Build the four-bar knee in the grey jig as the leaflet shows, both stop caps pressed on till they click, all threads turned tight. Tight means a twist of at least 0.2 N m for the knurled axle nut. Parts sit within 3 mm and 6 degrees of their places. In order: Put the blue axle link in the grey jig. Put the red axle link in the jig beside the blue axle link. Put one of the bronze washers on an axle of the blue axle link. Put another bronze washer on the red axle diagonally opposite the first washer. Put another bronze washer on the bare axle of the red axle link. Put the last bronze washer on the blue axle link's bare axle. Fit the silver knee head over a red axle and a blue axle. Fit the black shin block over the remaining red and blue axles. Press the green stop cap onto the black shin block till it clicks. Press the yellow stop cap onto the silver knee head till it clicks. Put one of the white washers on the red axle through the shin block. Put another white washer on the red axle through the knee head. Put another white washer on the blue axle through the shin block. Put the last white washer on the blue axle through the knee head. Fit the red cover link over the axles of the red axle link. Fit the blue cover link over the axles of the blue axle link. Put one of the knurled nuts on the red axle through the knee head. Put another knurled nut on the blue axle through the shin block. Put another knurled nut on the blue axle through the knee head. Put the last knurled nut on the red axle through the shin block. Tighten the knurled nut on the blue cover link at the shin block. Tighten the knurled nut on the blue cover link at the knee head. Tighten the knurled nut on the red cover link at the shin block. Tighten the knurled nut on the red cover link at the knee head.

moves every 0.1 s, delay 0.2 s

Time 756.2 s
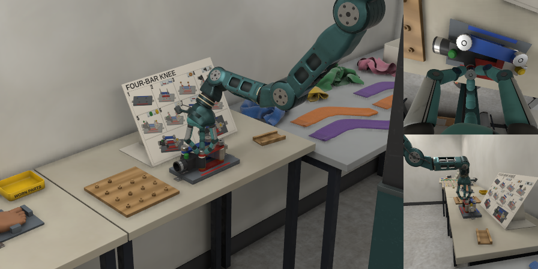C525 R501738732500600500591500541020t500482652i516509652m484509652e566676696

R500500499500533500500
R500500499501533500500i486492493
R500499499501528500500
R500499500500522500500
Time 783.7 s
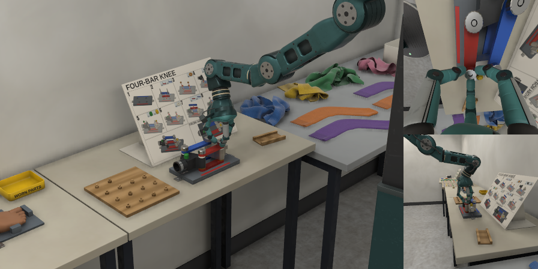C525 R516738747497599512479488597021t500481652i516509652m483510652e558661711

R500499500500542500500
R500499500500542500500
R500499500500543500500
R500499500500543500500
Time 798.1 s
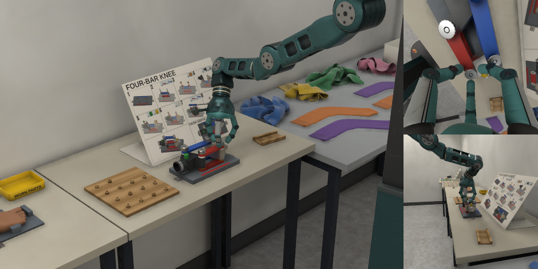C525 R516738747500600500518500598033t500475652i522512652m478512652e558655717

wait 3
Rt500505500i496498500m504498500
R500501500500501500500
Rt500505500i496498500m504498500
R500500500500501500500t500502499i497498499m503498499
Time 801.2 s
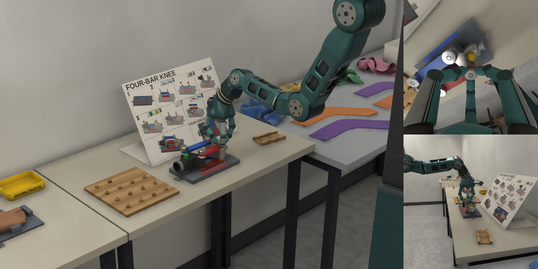C525 R516738747500600500591500459019t500482651i516509651m484509651e577683691

R500499500500501500500
Ri482489489m518488489
Rt500511495i486492492m514491492
Rt500504499i495497498m505497498
R500499500500500500500t500499500i501500500m499500500
R500500500500499500500t500499500
R500500500t500498500i501501500m499501500
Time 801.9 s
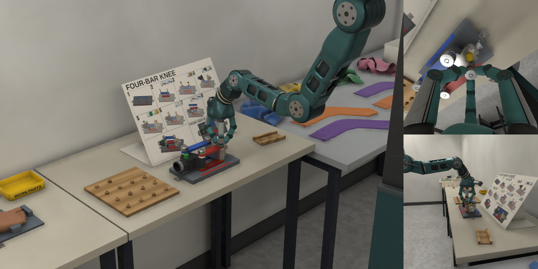C525 R516738747500600500587500450020t500482651i516509652m484509652e577683691

R500500500500499500500t500498500i502501500m499501500
R500499500500498500500t500497499m498501499
R500499500500492500500t500499499
R501498500500485500500t500498500i502501500m498501500
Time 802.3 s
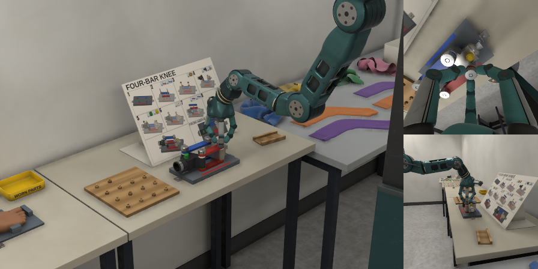C525 R516738748500600500588500452025t500479652i518510652m482511652e577683691

R501499499500475500500t500498501i502501500m498501501
R500500500500465500500i502501500m498501501
R500500500500458500500t500498501
R500500501500454500500i501501500
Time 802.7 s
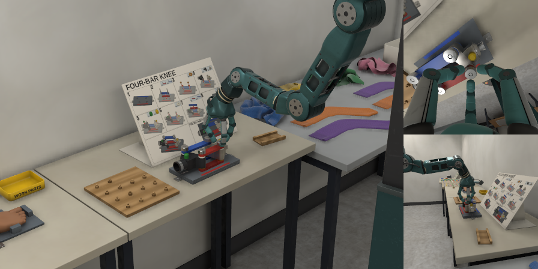C525 R517738747500600500596500472030t500477651i520512652m480512652e577682693

R500500501500453500500
R500500500500453500500
R500500500500456500500
R499499501500461500500
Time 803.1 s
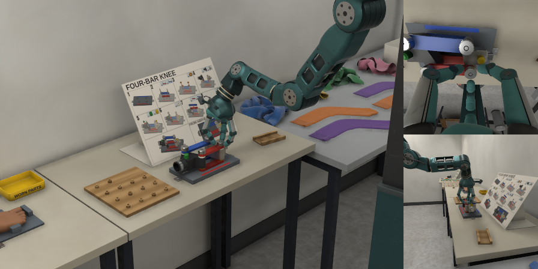C525 R517738747500600500593500536033t500475652i521512652m479512652e573677701

R499500500499468500500
R500501500499476500500
R500501500500487500500
hold
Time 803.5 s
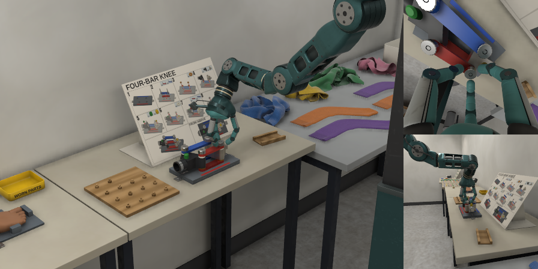C525 R516738747500600500559500581033t500475652i522512652m479512652e567668710

R500500500500499500500
hold
hold
R500500500
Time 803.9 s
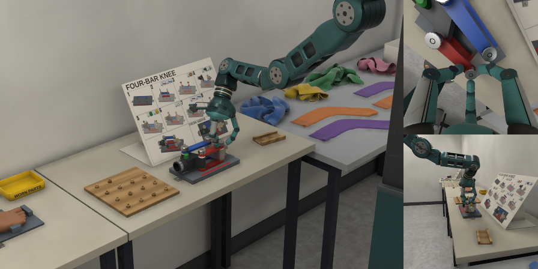C525 R516738747500600500549500587033t500475652i522512652m479512652e565665712

hold
Rt500505500i497498500m504498500
R500500500500501500500
Rt500505500i496498500m504498500
R500500500500501500500t500503500i496498500m503498500
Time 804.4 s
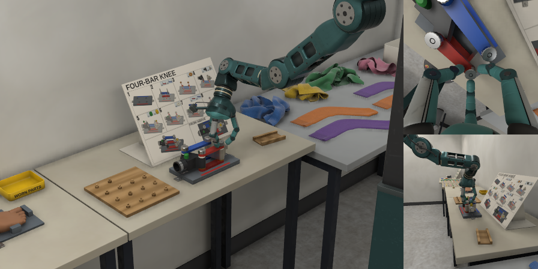C525 R516738747500600500549500587029t500478652i520512652m480511652e565665712

R500500500500502500500t500504498i495497498m505497498
Rt500510495i488493494m513492493
Rt500512494i485492492m516491491
R500500501500501500500t500511495i487492493m514492492
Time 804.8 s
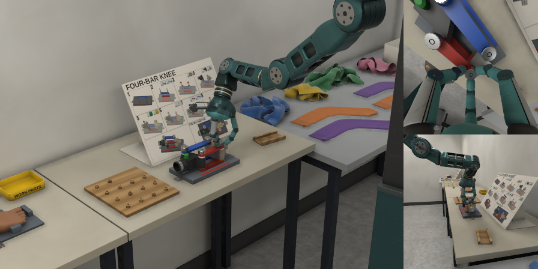C525 R517738747500600500551500586022t500481652i517510652m483510652e565665712

R500499500500505500500
R500499500501510500500
R500499500500514500500t500512495i486492492m515491492
R500499500500515500500t500513494i484491491m517490490
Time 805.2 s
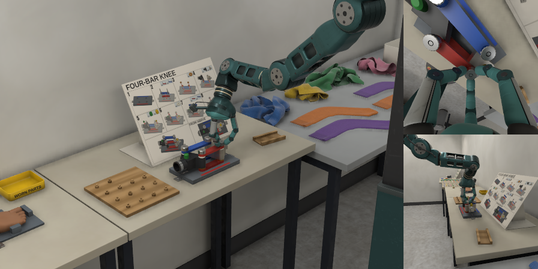C525 R517738747500600500555500583020t500482651i516509651m484509651e565666712

R500499500500512500500t500514493i483490490m518489489
R500499500500507500500
Ri484490491m517490490
hold
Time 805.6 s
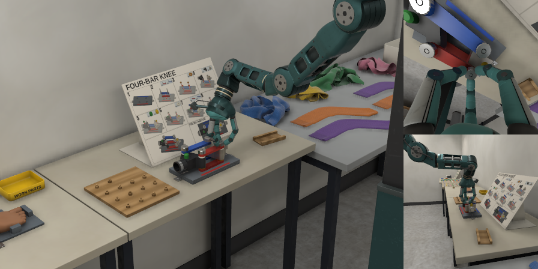C525 R517738747500600500569500573020t500482651i516509651m484509651e568670709

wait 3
R500499501
hold
hold
Rt500516492i480488488m521487487
R500499501500503500500t500525485i470483477m531482476
R500499501500508500500t500527484i468482475m533481474
R500498501500513500500t500527483
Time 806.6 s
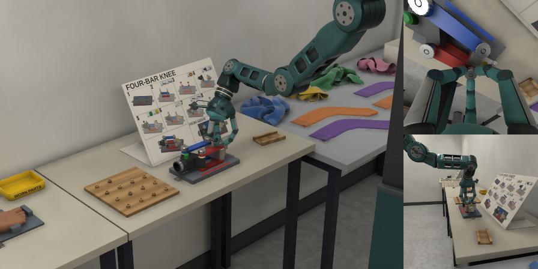C525 R517738747500600500569500572020t500482651i516509651m484509651e568670709

R500498500501515500500
R500498500501515500500
R500498501500510500500
hold
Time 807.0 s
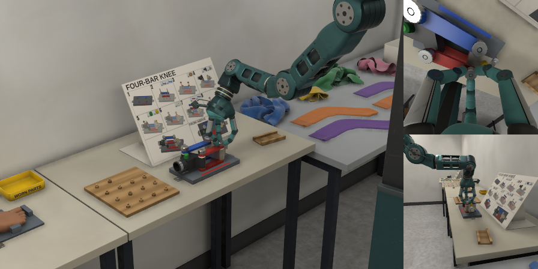C525 R516738747500600499577500563019t500483651i515509651m484509651e570672706

hold
R500498501501502501500
R500498501501507501500
R501498501500513500500
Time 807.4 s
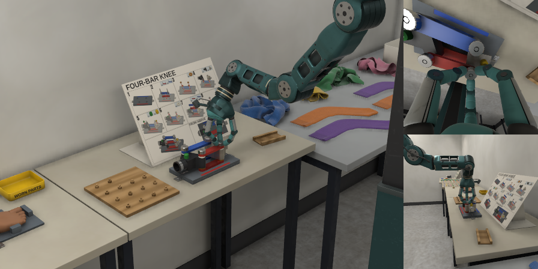C525 R516738747500600499584500555019t500483651i515509651m484509651e571673705

R500498500500517500500
R500499500500516500500
R500498501500510500500
R501498501500505500500t500526484m533480473
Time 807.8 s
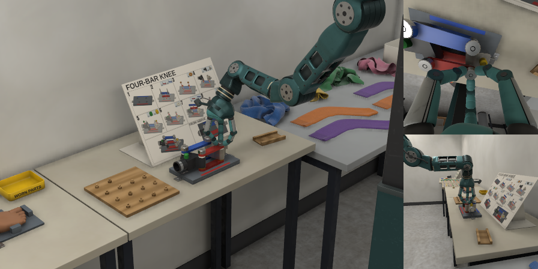C525 R516738747500600500591500542019t500483651i515509651m484509651e573676703

hold
hold
R501498501500507500500
R501498501500514500500
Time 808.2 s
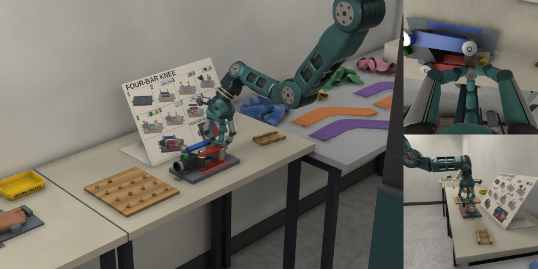C525 R516738747500600500594500535019t500483651i516509651m484509651e573677701

R501498500501516500500
R501499500501515500500
R500498500500510500500
hold
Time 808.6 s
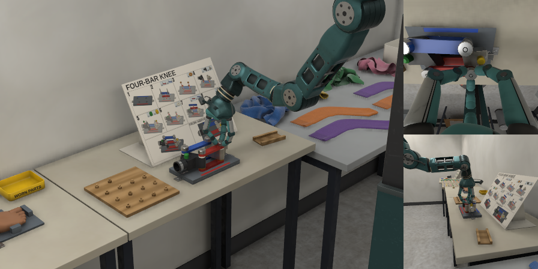C525 R516738748500600500598500521018t500483651i515509651m484509651e575678699

hold
Rt500520489i475486483m526484482
R501499500t500507497i491495495m510494495
R501499500500500500500t500499500i501500500m500500501
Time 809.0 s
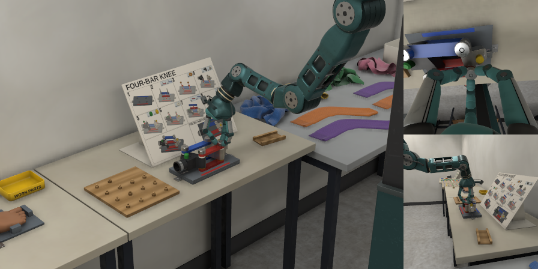C525 R516738748500600500599500513018t500483651i515509651m484509651e575679698

R500499500500499500500t500499500m499500500
R500500500500500500500t500499500i501501500m499501500
R500500500500501500500t500499500i501501500m499501499
Rt500494500i505503500m496503499
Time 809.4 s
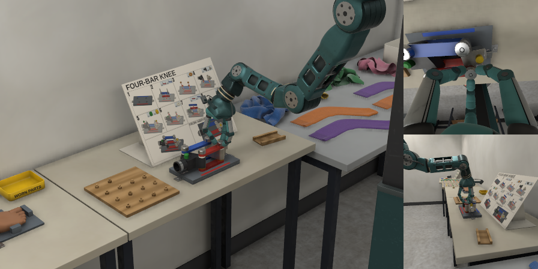C525 R516738748500600500599500514023t500481652i517510651m482510652e575679698

R500498499500501500500t500486500i510506500m489506499
R501493499t500484501i514508501m486508501
R501488499t500488501m489506501
R505482496i507504501
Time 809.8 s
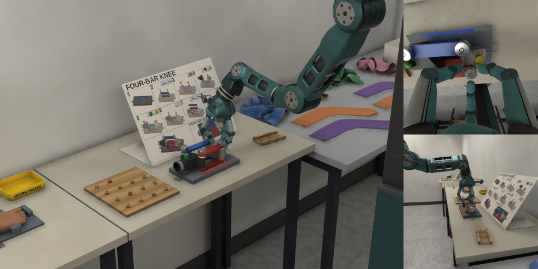C525 R516737748500600500599500512040t500470652i524514651m475514651e575679698

R510477490
R518472483
R523469477
R526470475
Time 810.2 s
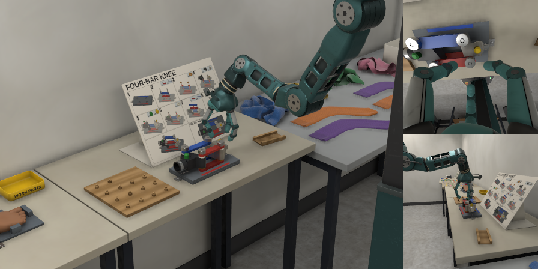C525 R519729745499600500599501512059t500462653i533519653m467519652e577680696

R525472477
R520478481
R515483485
R508491492
